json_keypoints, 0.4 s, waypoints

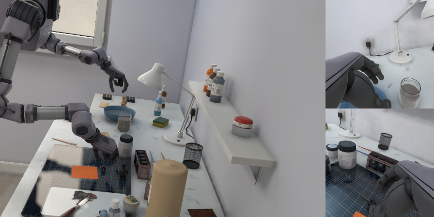R 392 -253 69, -3 37 -93, 98 20 5, 32, tips 15 23 124, 23 71 125, 5 71 125, -11 40 66, -27 37 60. L 419 361 194, 14 -44 -89, -98 -21 -5, 42, tips 15 -19 125, 23 -76 125, 5 -76 125, -11 -40 66, -27 -37 60. Base. Camera 406 -1792 767, 12 95 -29, 99 -8 15
{"right": {"points": [396.1, -297.6, 180.5, 366.6, -258.0, 68.0, 418.0, -247.6, 70.5], "thumb": [14.9, 23.1, 124.5], "index": [22.6, 70.5, 125.2], "middle": [5.0, 70.7, 125.5], "ring": [-11.3, 40.1, 65.9], "little": [-27.0, 37.4, 59.9]}, "left": {"points": [402.0, 413.7, 300.4, 389.1, 354.4, 192.3, 449.6, 367.7, 195.6], "thumb": [14.8, -18.5, 124.6], "index": [23.1, -75.5, 125.3], "middle": [5.0, -75.5, 125.4], "ring": [-11.3, -40.3, 66.4], "little": [-27.0, -37.4, 59.6]}, "base": [0.0, 0.0, 0.000]}

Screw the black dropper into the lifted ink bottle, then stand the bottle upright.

{"right": {"points": [391.3, -291.7, 135.9, 370.1, -253.5, 21.0, 423.1, -248.7, 25.2], "thumb": [14.9, 22.9, 124.4], "index": [22.5, 71.2, 125.2], "middle": [5.0, 70.6, 125.5], "ring": [-11.3, 40.1, 65.1], "little": [-27.0, 37.4, 60.0]}, "left": {"points": [402.1, 413.8, 300.4, 389.1, 354.4, 192.3, 449.8, 367.8, 195.6], "thumb": [14.7, -18.7, 124.7], "index": [22.8, -75.5, 125.6], "middle": [5.0, -75.0, 125.8], "ring": [-11.3, -40.3, 66.5], "little": [-27.0, -37.4, 59.8]}}
